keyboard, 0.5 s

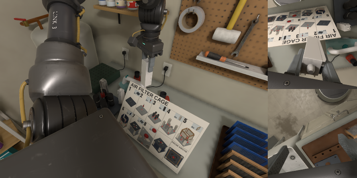R 466 347 -225, 0 100 0, -59 0 81, 110. L 58 297 457, 0 100 0, -48 0 88, 36. Base. Head 54 43. Camera 1586, 0 69 73, 100 0 0

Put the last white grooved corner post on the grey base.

L> x12 B 0 0 14.9
